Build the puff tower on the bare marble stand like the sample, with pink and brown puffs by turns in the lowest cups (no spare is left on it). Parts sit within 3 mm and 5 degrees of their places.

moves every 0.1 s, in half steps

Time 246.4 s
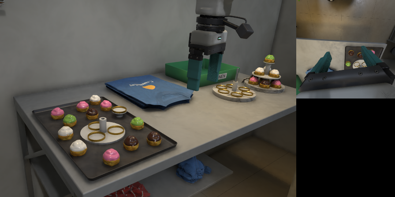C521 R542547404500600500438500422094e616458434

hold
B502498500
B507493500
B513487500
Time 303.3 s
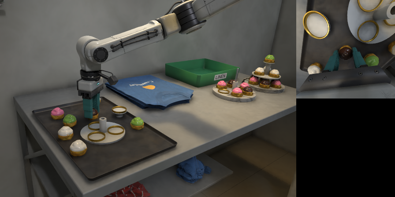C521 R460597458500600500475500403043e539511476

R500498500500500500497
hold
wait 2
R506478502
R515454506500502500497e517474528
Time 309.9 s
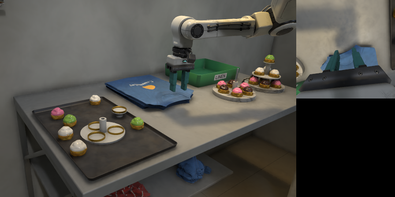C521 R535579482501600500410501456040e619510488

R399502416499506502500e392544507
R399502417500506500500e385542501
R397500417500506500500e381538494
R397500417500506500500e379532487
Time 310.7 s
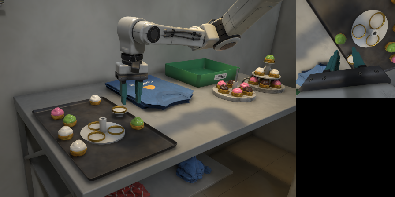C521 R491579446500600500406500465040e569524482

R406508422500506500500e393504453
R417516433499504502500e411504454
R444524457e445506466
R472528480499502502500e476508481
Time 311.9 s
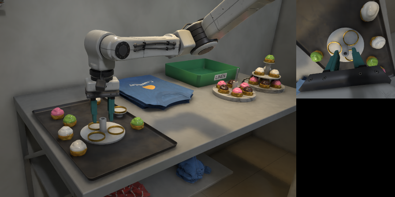C521 R474589431500600500405500468038e550527470

R502532501
R500526500502500501492
R500518500502500501492
R500508500500500500492
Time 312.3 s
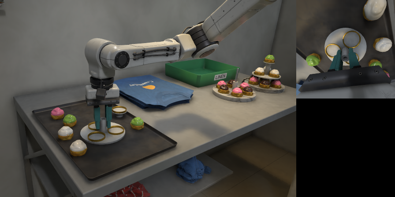C521 R474594431500600500405501468023e550529468

R500502500499500502492
hold
R500500500500500500500
R500500500500500500492
hold
R500496500
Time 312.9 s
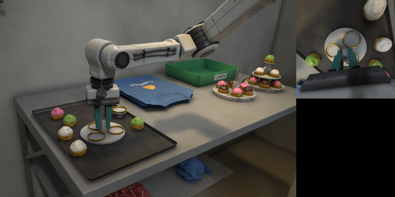C521 R474594431500600500405500468020e550529468

R504476501e499488510
R509450507e503480519
R527428522500498500500e523478536
R551420539e547480547
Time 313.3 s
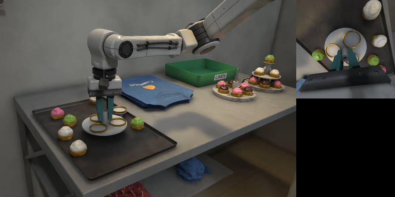C521 R476586433499600500405500468020e553526472

R578436561501496498500e579484551
R597462575501496498500e604488550
R604478579499496498500e618488546
R606482580499496498500e622484539
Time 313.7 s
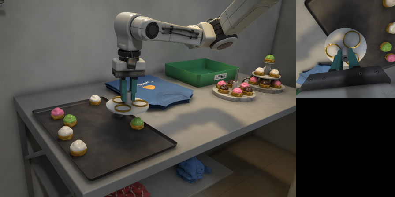C521 R494576448499600500406499465020e573523483

R606482582501494498500e624478531
R608480582e626472523
R608480582501496498500e626466517
R606482582500494500500e624460508
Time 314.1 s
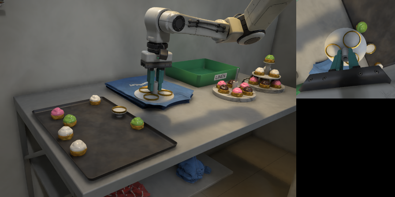C521 R516572465500600500407500462020e599518489

R606482580500494500500e623456499
R606482580501496498500e619452490
R606482582501496498500e611452481
R606480582500496500500e606448476
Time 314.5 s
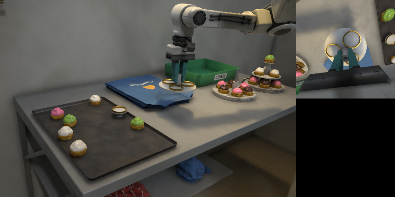C521 R538568483500600500409500459020e624508487

R606480580500496500500
R604480579501494498500
R604480581501494498500
R604480581500496500500
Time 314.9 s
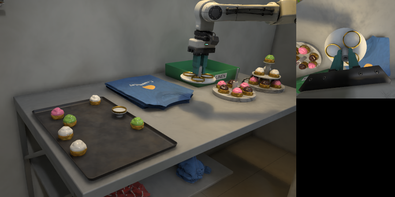C521 R561564500500600500411500455020e644498480

R604482579500496500500e560456465
R604482579501496498500e550454470
R604480581501496498500e541458474
R604480581500496500500e534464476
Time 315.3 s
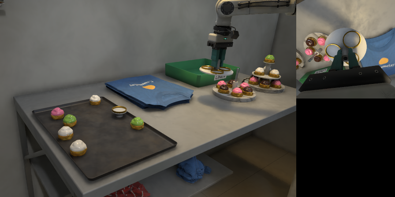C521 R583561517500600500412500453020e655489474

R604480581500494500500e526468480
R603482579e518470488
R598488573502496499500e513478491
R585498566502496501500e505490497
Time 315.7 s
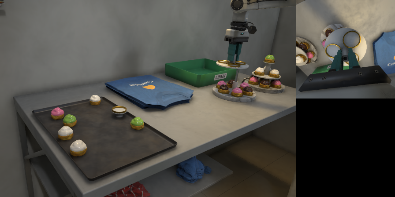C521 R604557534500600500414500450020e660483471

R556514543
R526526520501498498500
R505520505
R500506500
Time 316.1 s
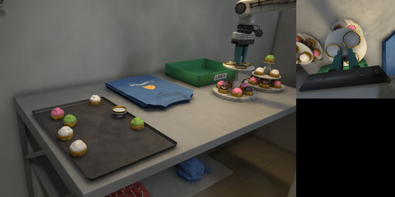C521 R612561541500600500415500448020e659485471

hold
hold
R498500499
R498504499
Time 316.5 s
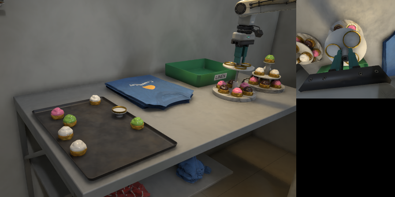C521 R612561540500600500414501448020e659485471

R500508500
R500510500
R500510500
R500510500
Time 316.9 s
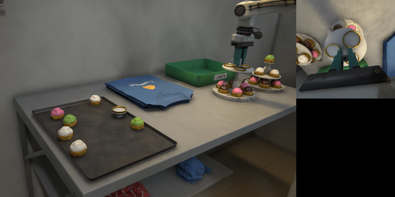C521 R612563540500600500414500448020e659486471

R500510500
R500506500
hold
hold
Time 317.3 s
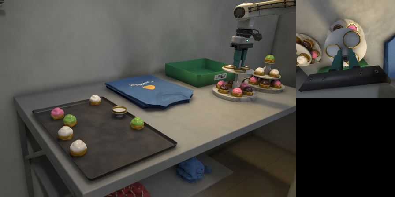C521 R612565541501600500414501448020e658487471

R501522498
R501544498
R498556499
R500556500500500500514e489526503
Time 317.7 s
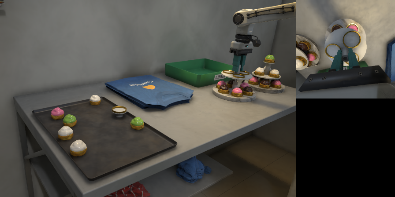C521 R612573540500600500414500448020e657492471

R500542500
R500524500
hold
hold
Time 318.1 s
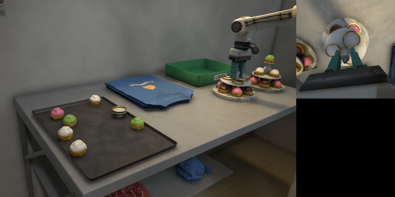C521 R612579540500600500415500448034e656495471

hold
hold
R500500500
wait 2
R500478500
R498454499
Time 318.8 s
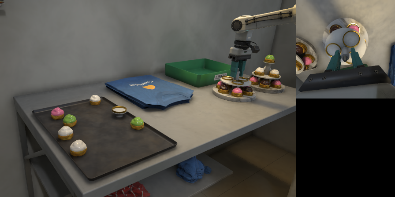C521 R612578540500600500414500448034e656494471

R487428496500498500500
R468418489500496500517e509454507
R431438479501492502500e496468515
R399470469501486502500e481490524
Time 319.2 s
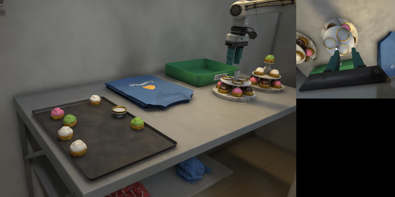C521 R601563537499600501417500444043e657486472

R379496464501484502500e469510531
R377508463502486501500e456520538
R378516461501486502500e449524540
R378518461503484503500e443526540
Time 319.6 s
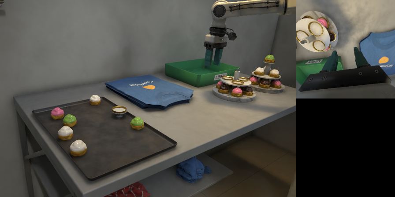C521 R575564529498600502423500436051e649489480

R380518462503484503500e439526539
R378518461501486502500e430526541
R379518464501486502500e424524541
R379518464503484503500
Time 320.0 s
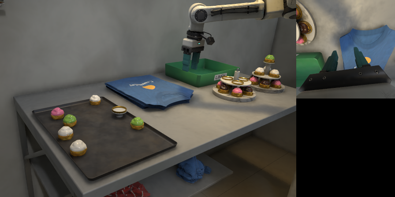C521 R550568521496600504431500428051e634495488

R379518464503484503500
R377518463501486502500
R380518462501486502500e403520527
R380518462501484504500e400516522
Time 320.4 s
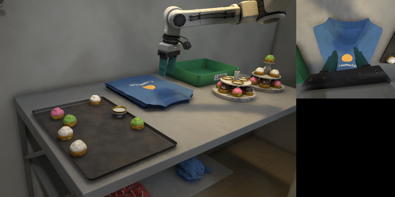C521 R527572513495600504438500421051e614500495

R380518462503484505500e398516517
R377518463503486503500e393518509
R380518462503486503500e389516502
R380516462501486504500e388508498
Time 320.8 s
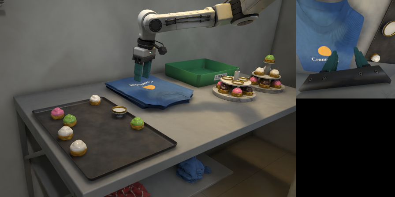C521 R501576505492600505447500415051e591503497

R380518462501484504500
R379518464501484504500
R379518464503486503500
R381518464503486503500e384500468
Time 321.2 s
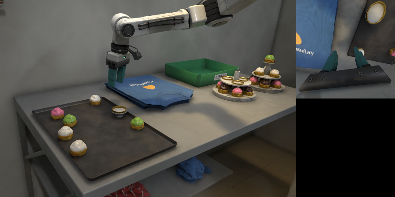C521 R473581496489599505458500409051e566505493

R389524467503486505500e392500461
R406530472501488504500e408504458
R441534481
R473530494501496502500
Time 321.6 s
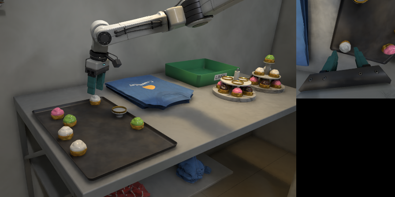C521 R456587490488599505465500406051e547506484

R493518502
R499506502
hold
hold
hold
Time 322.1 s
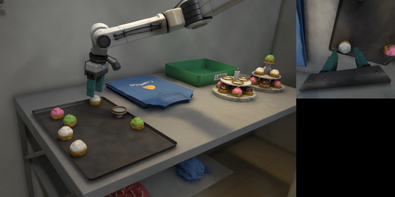C521 R456589490487599505465500406051e546507483

R502520501
R501538502500500500497
R502538501
R500524500
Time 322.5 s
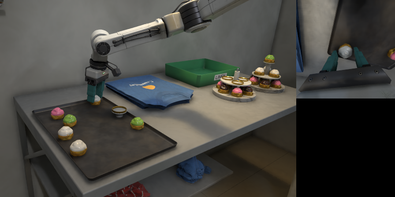C521 R456595491487599505465500406051e545510480

R500512500
hold
R500500500500500500497
hold
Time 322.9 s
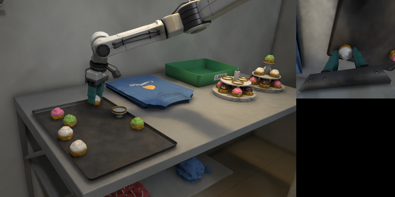C521 R456597491487599505465500406045e545511480

R501500498500502500497
hold
R502498501500500500497
hold
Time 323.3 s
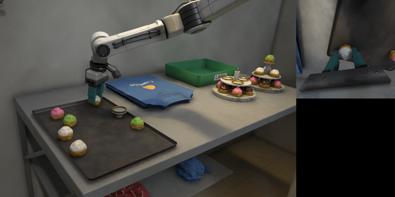C521 R456597491487599505465500406042e545511480

hold
hold
R504476501500500500497
R513452504e522476527
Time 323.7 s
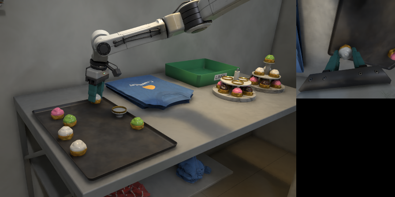C521 R456593491487599505465500406041e545510480

R538430513500498500500e550468545
R565422520e578468555
R592426528500498500500e600470557
R607438532
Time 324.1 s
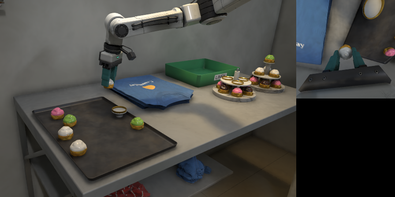C521 R471578496486599505466501406040e561504491

R616452537498496499500
R620462538
R623470537499496498500e622482518
R625476537501496498500e620476511
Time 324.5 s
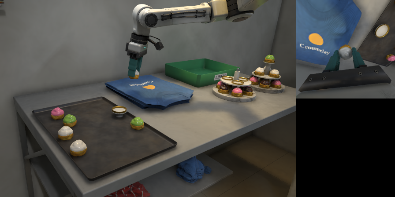C521 R496570504487599505469500405040e586501498

R625480537e622476501
R624480539498496499500e619478492
R625482537498496499500e614478484
R624482539500496500500e612474478
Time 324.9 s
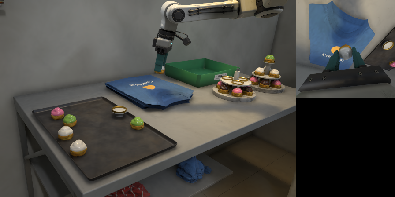C521 R523566512486599504471500404040e612496497

R625482537e606472472
R624482539501498498500
R622482539499496498500
R622480539498496499500
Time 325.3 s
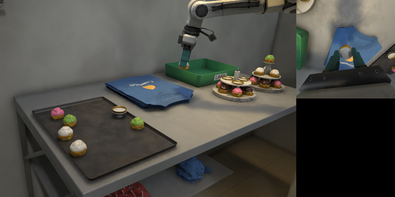C521 R546563520487599504473500404040e634490490

R622480539500496500500e583464455
R625482537
R623482537501498498500
R622480539500496500500
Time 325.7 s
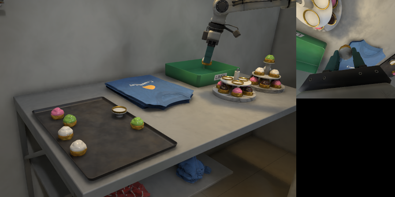C521 R575559529486599504476500403040e650483480

R624482539
R624484539500496500500e545470459
R622490539
R622496539501498498500
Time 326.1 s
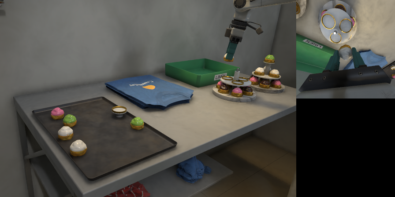C521 R601556538486599503478500402040e660478471

R621516536499496498500
R611538533
R573568523500498500500e497536495
R535588510e489544501
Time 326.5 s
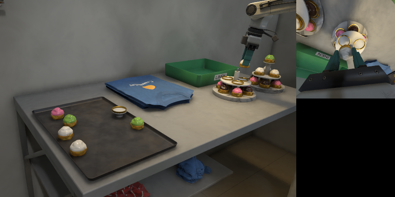C521 R620566544486599502480499402040e663482467

R510578503
R502552501
R499524502
hold
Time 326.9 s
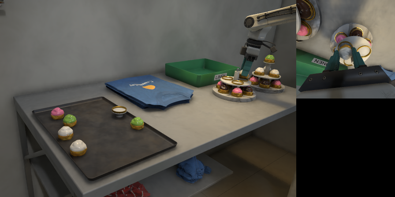C521 R621576545486599502480500402040e660489468

hold
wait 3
R498502499
R498506499
R498510499
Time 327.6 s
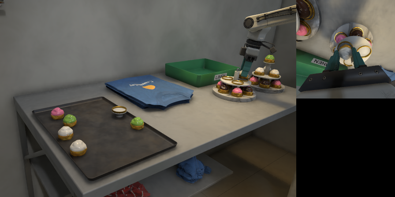C521 R621577544486599503480500402040e660489468

R500510500
R500510500
R500510500500500500511
R500508500
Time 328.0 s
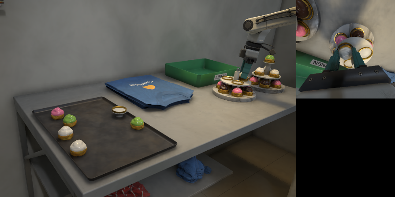C521 R621579545486599503480500402040e659491468

R500504500
hold
hold
hold
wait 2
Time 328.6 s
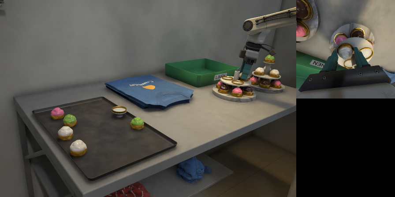C521 R621580545486599503480500402051e659491468

R500478500
R499450498
R491418493e518450495
R477402485e521438491
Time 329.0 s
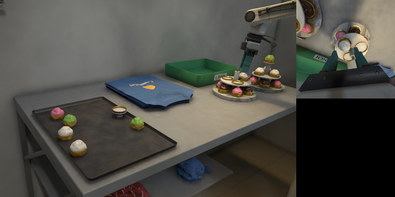C521 R619567544486599503480500402051e662486468

R446416462e517450492
R415446439499500498500e510468494
R394476427e499490504
R388496425499500498500e490506512
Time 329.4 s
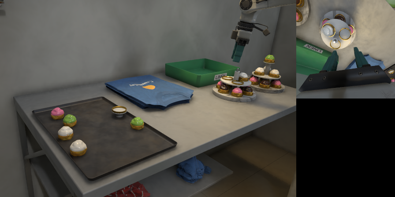C521 R601557531488599503480500402051e664478466

R388508425e481512522
R391514424499500498500
R391518424
R390520425
